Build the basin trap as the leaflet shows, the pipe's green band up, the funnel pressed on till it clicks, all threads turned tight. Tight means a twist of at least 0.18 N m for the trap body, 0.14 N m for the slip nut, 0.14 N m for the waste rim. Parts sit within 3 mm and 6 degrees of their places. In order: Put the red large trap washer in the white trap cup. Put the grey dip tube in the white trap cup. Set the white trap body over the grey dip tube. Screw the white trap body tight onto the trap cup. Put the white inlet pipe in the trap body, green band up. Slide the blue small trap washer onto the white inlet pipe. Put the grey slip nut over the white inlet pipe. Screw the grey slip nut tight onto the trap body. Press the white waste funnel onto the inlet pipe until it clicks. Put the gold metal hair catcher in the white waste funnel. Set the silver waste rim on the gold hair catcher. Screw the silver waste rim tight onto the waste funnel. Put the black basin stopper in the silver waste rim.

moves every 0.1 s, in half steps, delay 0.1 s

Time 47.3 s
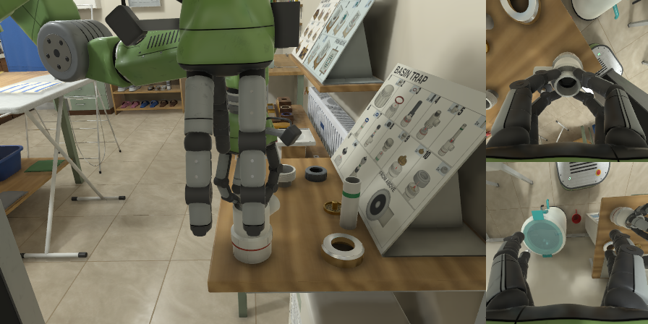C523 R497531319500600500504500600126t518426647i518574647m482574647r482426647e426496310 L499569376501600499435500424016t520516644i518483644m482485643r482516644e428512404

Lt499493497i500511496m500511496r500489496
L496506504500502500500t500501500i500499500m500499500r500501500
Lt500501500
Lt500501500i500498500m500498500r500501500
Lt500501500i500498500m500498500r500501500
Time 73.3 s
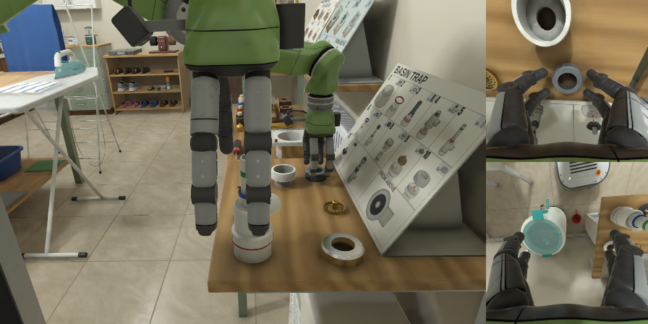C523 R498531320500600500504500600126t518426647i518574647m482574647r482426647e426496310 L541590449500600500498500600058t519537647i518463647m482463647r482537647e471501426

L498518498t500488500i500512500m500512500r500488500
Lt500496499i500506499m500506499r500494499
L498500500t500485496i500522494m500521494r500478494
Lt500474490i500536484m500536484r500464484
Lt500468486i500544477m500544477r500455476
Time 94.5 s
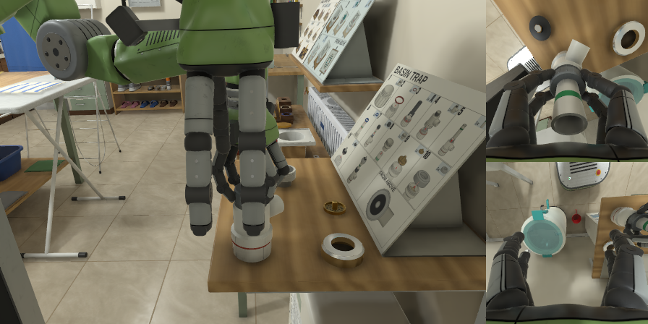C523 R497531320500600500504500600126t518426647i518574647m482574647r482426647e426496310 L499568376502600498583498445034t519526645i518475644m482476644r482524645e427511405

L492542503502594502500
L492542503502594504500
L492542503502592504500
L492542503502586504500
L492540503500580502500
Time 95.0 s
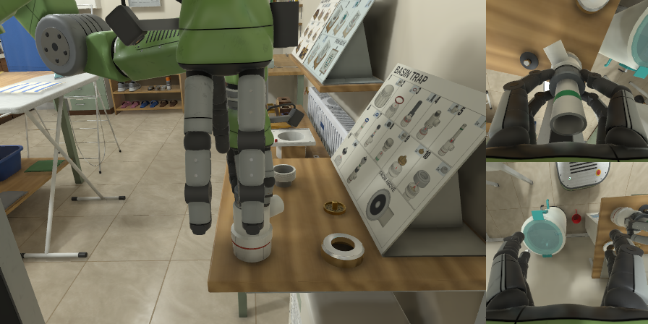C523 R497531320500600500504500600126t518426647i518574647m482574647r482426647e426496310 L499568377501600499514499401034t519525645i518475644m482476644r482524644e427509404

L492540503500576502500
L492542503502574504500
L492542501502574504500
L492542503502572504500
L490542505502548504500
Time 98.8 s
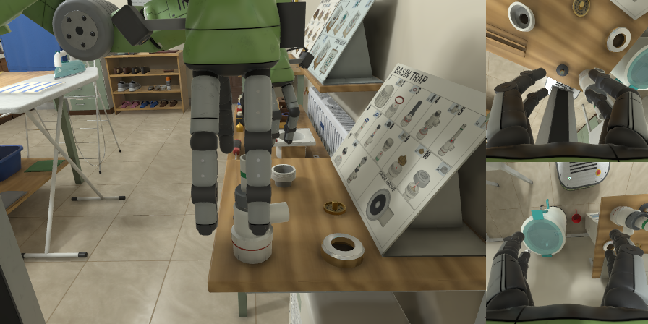C523 R498531320500600500504500600126t518426647i518574647m482574647r482426647e426496310 L509551406499600500549500413065t519540646i518460646m482460646r482540646e434504408

L532542601504420498500
L530544601504420498500
L528552595502420500500
L525564584502420500500
L519576564502424498500
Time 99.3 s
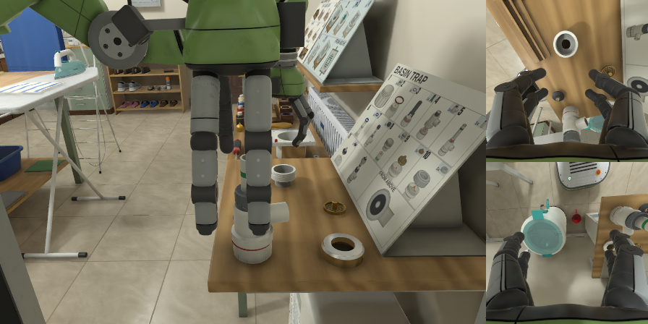C523 R498531320500600500504500600126t518426647i518574647m482574647r482426647e426496310 L517564432498600500595502469065t519540646i518460646m482460646r482540646e443509414

L511578539502434498500
L502564518502456498500
L499542506502478498500
L498522500502492498500
hold
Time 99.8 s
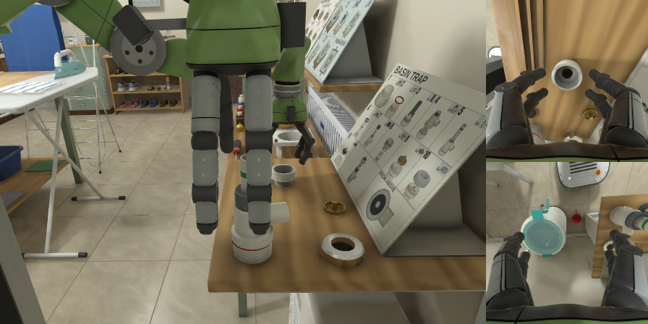C523 R498531320500600500504500600126t518426647i518574647m482574647r482426647e426496310 L519581442497600499598503518065t519540646i518460646m482460646r482540646e448512418

hold
hold
hold
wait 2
L500498498
hold
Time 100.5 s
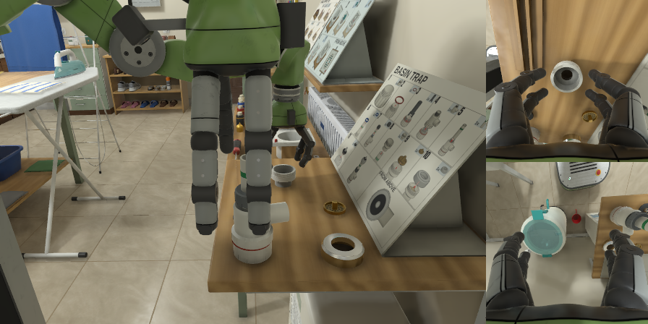C523 R498531320500600500504500600126t518426647i518574647m482574647r482426647e426496310 L519582442498600500598502519065t519540646i518460646m482460646r482540646e448512418

hold
hold
L496510498e498518500
L496522498500500498500e496520498
L496530498500500496500
L498528498t500497500i500503500m500503500r500497500
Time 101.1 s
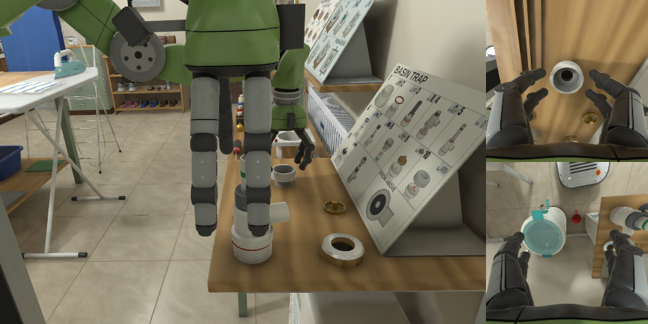C523 R497532320500600500504500600126t518426647i518574647m482574647r482426647e426497310 L519584442498600500598502519065t519540646i518460646m482460646r482540646e447515418

L496528498t500491500i500508500m500508500r500492500
L498520498t500488500i500512500m500512500r500488500
Lt500497500i500505500m500505500r500495500
L498502500t500487497i500520495m500520495r500480495
Lt500475491i500537486m500535486r500465486
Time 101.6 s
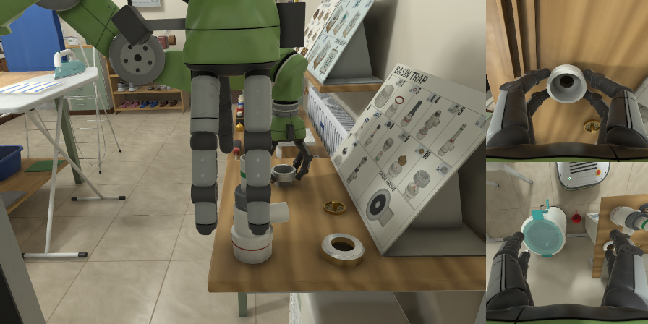C523 R498531320500600500504500600126t518426647i518574647m482574647r482426647e426496310 L520590441500600500598500519049t519532647i518467647m482468647r482531646e447516418

Lt500466486i500546477m500544478r500456478
Li500545478m500542480r500457479
Lt499468487r500458480
Lr500459480
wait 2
L498484498500498500500
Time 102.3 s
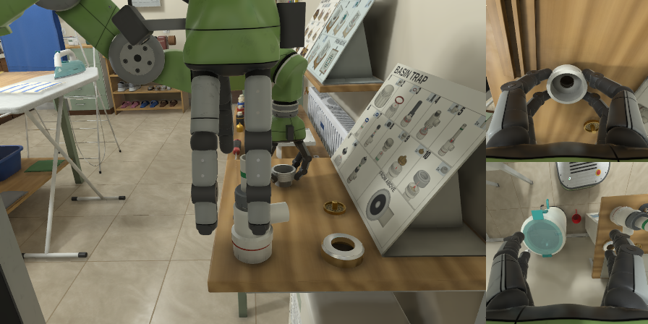C523 R498531320500600500504500600126t518426647i518574647m482574647r482426647e426496310 L519590441500600500598500519043t520529645i518470646m482472645r482527645e447516418

L497468492500494500500
L492450475500480502500
L488440455500466504500
L483436434502456504500t499469487i500544479m500540481r500460481
L479436420501450506500
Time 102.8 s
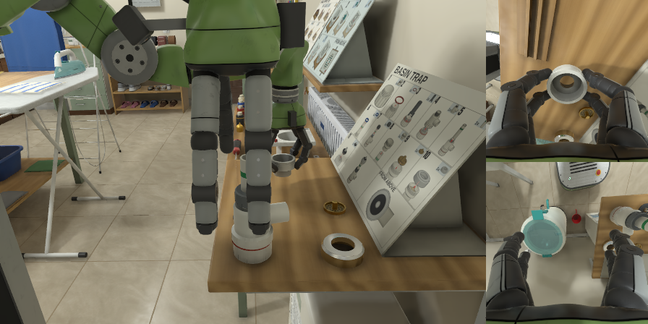C523 R498531320500600500504500600126t518426647i518574647m482574647r482426647e426496310 L518581437499600500595501532043t520529645i518470646m482472645r482527645e445515416

L477436414501448506500
L479438412501448506500
L477438412501448508500
L477438414501448508500
L479436414501448506500
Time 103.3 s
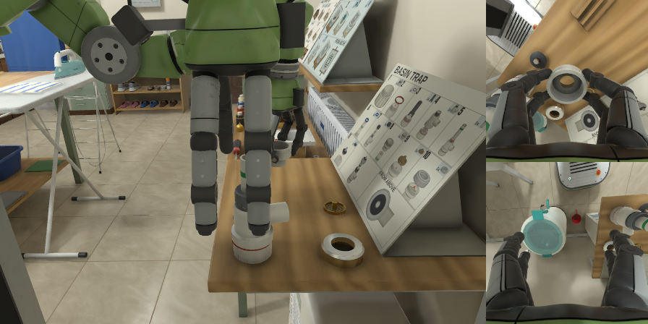C523 R498531320500600500504500600126t518426647i518574647m482574647r482426647e426496310 L513563412494600501567503574043t520529645i518470646m482472645r482527645e441514410

L479438412501448506500t498469487i501545478m501541480r501459480
L477438412503448508500
L477438414503448508500
L477438414505450506500
L479442420505452506500
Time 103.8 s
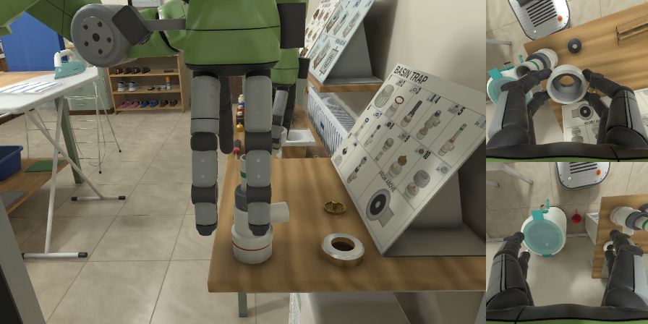C523 R498531320500600500504500600126t518426647i518574647m482574647r482426647e426496310 L508547390489599500526503597043t519529645i518470646m482472645r482527645e442506404

L481452434503460506500
L484466450502470504500
L491486469502484502500
L495504484500494502500
Le500500500
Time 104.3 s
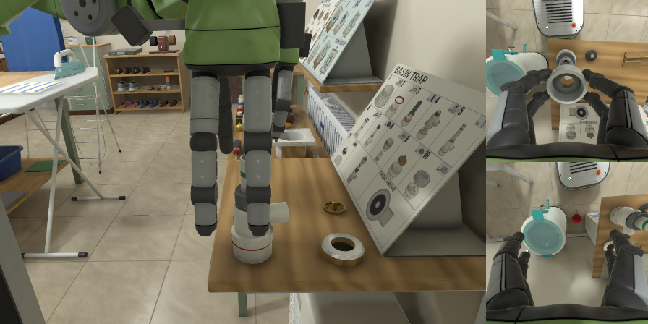C523 R498531320500600500504500600126t518426647i518574647m482574647r482426647e426496310 L505538376485599501499499600043t519529645i518470646m482472645r482527645e443494400

hold
hold
hold
hold
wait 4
L492506501
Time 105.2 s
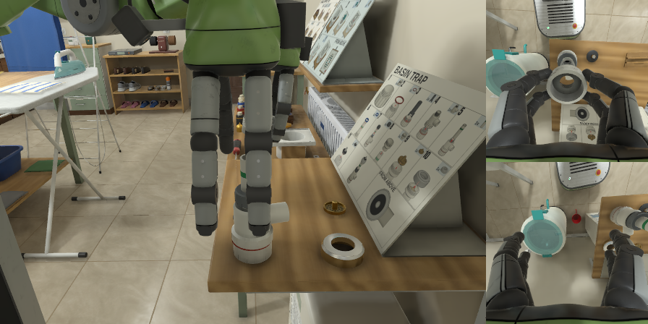C523 R498531320500600500504500600126t518426647i518574647m482574647r482426647e426496310 L505539375485599500499500600043t519529645i518470646m482472645r482527645e443494400

L486512501
L482518502498500502500
L486518503
L490516501
L494514499
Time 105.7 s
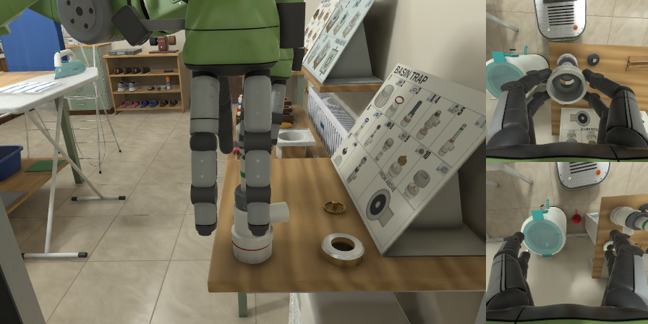C523 R497531320500600500504500600126t518426647i518574647m482574647r482426647e426496310 L502543376484599499499501600043t519529645i518470646m482472645r482527645e441497400

L492508499
L488502501
L488502501501500492500i501545478m501541481r501459481
L490504501499500484500
L492508501500500480500
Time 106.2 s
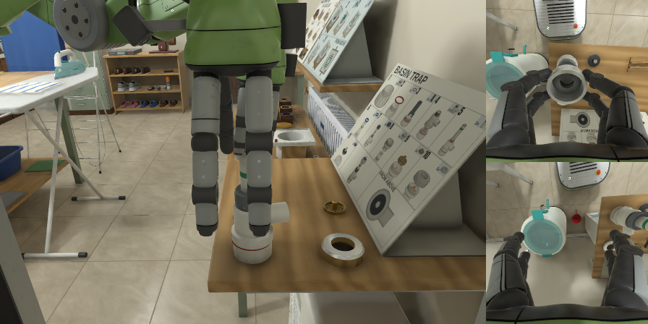C523 R498531320500600500504500600126t518426647i518574647m482574647r482426647e426496310 L500545376488599499499501600043t519529645i518470646m482472645r482527645e438499401

L494510501500500480500
L496514500
L498516500
hold
hold
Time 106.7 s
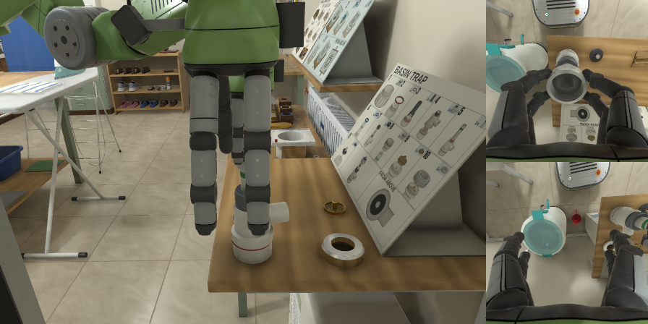C523 R497531320500600500504500600126t518426647i518574647m482574647r482426647e427496310 L500548376499600499499501600043t519529645i518470646m482472645r482527645e432507403

hold
hold
hold
L496506500
L496512502
L494518501
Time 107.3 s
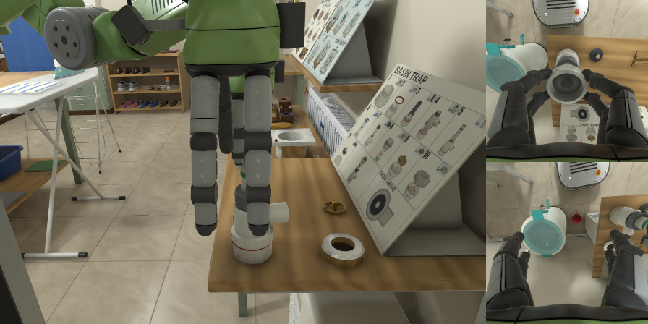C523 R497531320500600500504500600126t518426647i518574647m482574647r482426647e426496310 L500548376499600499499501600043t519529645i518470646m482472645r482527645e432507403

L494522501500500500500
L494524503m500542480r500459480
L494524503
hold
hold
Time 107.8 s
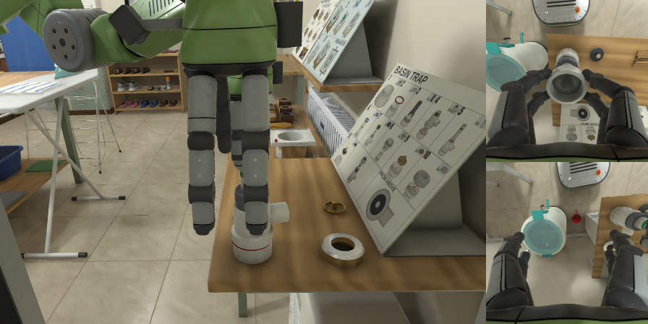C523 R497531320500600500504500600126t518426647i518574647m482574647r482426647e426496310 L500549376500600499499501600043t519529645i518470645m482472645r482527645e431508403

L500500500500500502500
Lt500476492i500535487m500533487r500468487
L500504500t500492498i500513497m500512497r500488497
Lt500501500i500500501m500500501r500500501
Lt499501500i500499500m500499500r500501500
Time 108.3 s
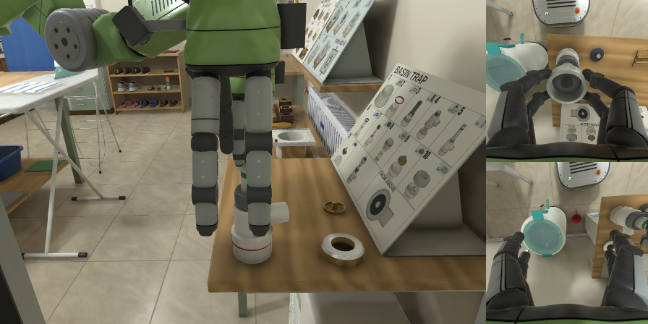C523 R498531320500600500504500600126t518426647i518574647m482574647r482426647e426496310 L500548375499600499499501600045t520530645i518469646m482471645r482528645e432507403

Lt499501500i500499500m500499500r500501500
Lt500501500i500499500m500498500r500501500
Lt500505500i500496500m500494500r500506500
Lt500506501i500495500m500492501r500508501
Lm500494501r500507501
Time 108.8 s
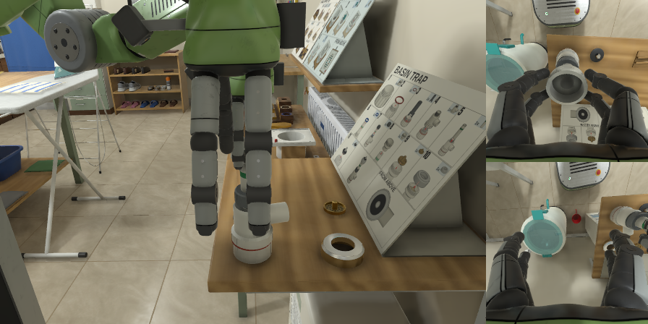C523 R498531320500600500504500600126t518426647i518574647m482574647r482426647e426496310 L500549376499600499499501600054t519535645i518465646m482466646r482533645e431508403

Lt500502501
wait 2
L498498500
hold
L498496502
L498484502
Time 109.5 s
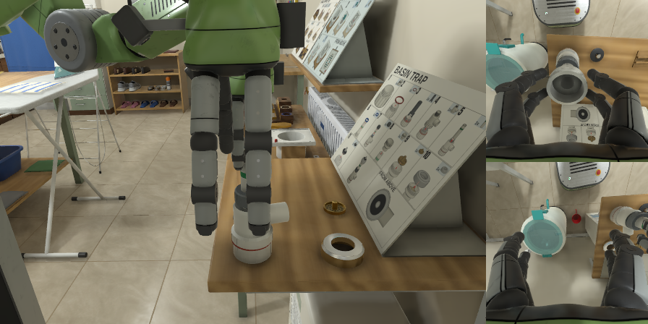C523 R498531320500600500504500600126t518426647i518574647m482574647r482426647e426496310 L500549375499600499499501600060t519538647i518462646m482462647r482538646e431508403

L498468500t500497500i500503501m500503500r500497500
L498444500500498496500t500492500i500508501m500508500r500492500
L502430504501498492500t500488500i500512500m500512500r500488500
L511434511501500490500t500488500i500512500m500512500r500488500
L523454518501500492500t500497499i500505499m500505499r500496499
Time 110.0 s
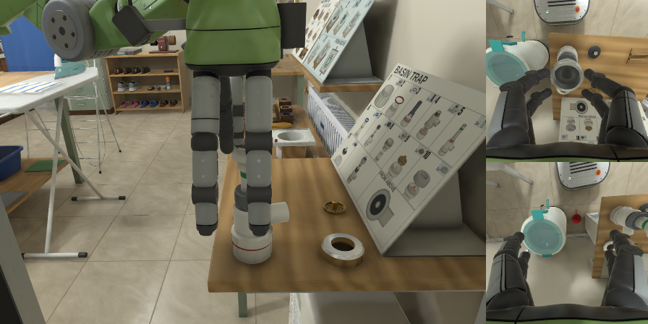C523 R498531320500600500504500600126t518426647i518574647m482574647r482426647e426496310 L500538376502600499498501600046t519531647i518469647m482469647r482531647e432502403

L540488527501500492500t500486496i500520494m500520494r500480494
L553520537501500492500t500496500i500504500m500504500r500496500
L561546543501500490500t500492498i500511497m500511497r500489497
L564560548501500486500t500483494i500523490m500523490r500477491
L566564548501500484500t500503502i500495502m500495502r500505502
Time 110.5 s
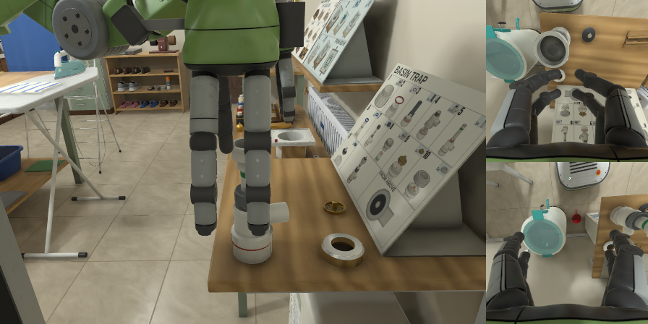C523 R498531320500600500504500600126t518426647i518574647m482574647r482426647e426496310 L512538384509600500498500600019t519518645i518483645m482484645r482517644e437504403

L566566548499498484500
L566566548499498484500
L566566550499500484500
L566566548501500484500
L566566548501498484500
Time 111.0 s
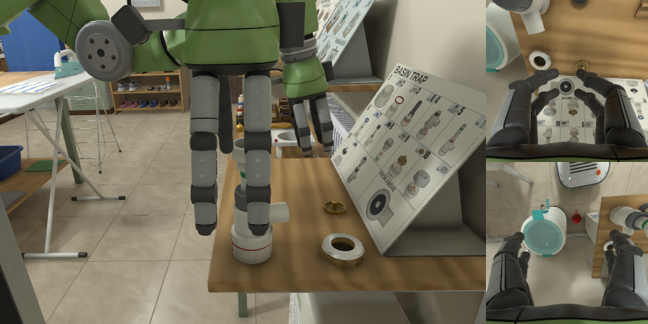C523 R497531320500600500504500600126t518426647i518574647m482574647r482426647e426496310 L530555397521598500498500600025t519521647i518479646m482479646r482521646e442512405

L564570546499498484500
L557574543499500484500
L542578532499500484500
L524574520501500486500
L509560509501500490500
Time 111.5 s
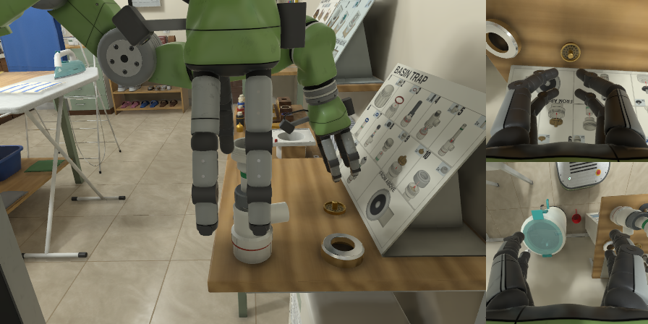C523 R498531320500600500504500600126t518426647i518574647m482574647r482426647e426496310 L546574409532595501497500600026t519521647i518479647m482479647r482521646e448515408

L502540502
L498518500
L498506500
hold
Le500478500
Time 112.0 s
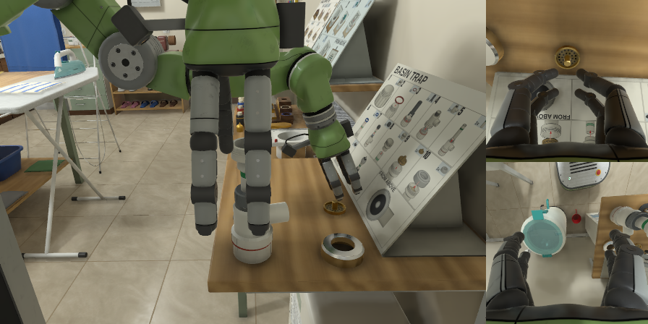C523 R497531320500600500504500600126t518426647i518574647m482574647r482426647e426496310 L548583410536593501497500600026t519521647i518479647m482479647r482521646e448516409

hold
hold
L498506500e498514500
L498516500500500498500e496514500
L498522500
